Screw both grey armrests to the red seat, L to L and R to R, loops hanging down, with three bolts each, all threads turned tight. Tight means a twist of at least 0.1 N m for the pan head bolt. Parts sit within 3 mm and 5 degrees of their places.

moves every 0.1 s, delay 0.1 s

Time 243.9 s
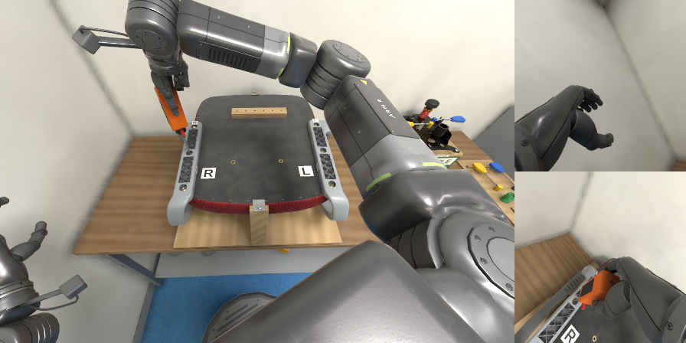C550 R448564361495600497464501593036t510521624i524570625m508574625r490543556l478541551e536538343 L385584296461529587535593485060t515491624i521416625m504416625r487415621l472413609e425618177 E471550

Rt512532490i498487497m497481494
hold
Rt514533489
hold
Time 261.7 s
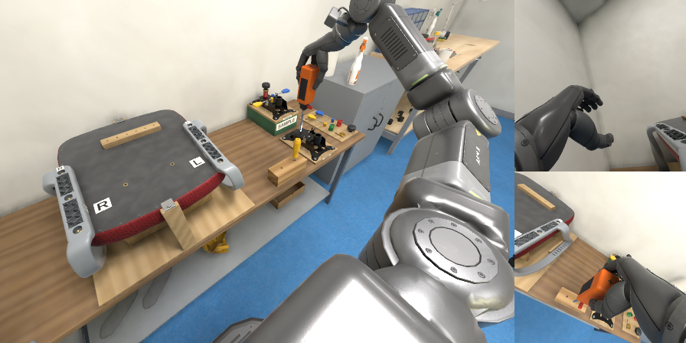C544 R533557406493600495436500577036t516521624i524571626m507572626r490543556l478541551e588546334 L374587270444529578537593492060t515491624i521416625m504416625r487415621l472413609e437621162 E460544

hold
hold
hold
hold
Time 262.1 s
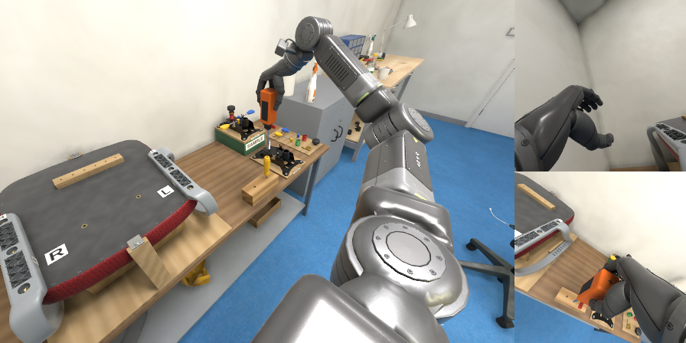C540 R511558408494600494427500568036t516521624i524571626m507572626r490543556l478541551e574548343 L370588253435529571537593497060t515491624i521416625m504416625r487415621l472413609e446622153 E453540

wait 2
R494508503
R488519507
R481530511
R479535513
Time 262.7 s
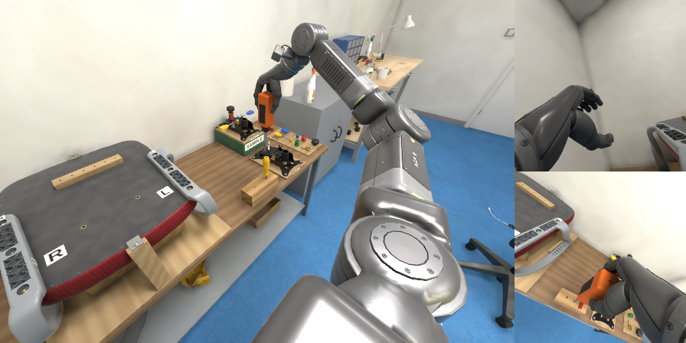C540 R508562409494600494427500568036t516521624i524571626m507572626r490543556l478541551e573548343 L370588253435529571537593497060t515491624i521416625m504416625r487415621l472413609e446622153 E452540

R480540513500499500500
R482542511
R487544507
R492544504
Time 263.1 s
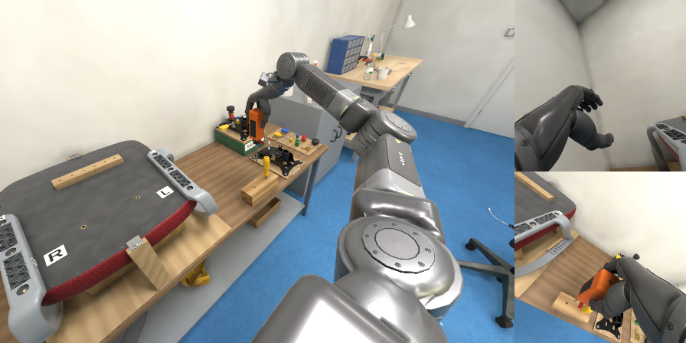C540 R500579415494600494426500567036t516521624i524571626m507572626r490543556l478541551e569552345 L370588253435529571537593497060t515491624i521416625m504416625r487415621l472413609e446622153 E452540

R496545502
R499544500
R500539499
R500531499
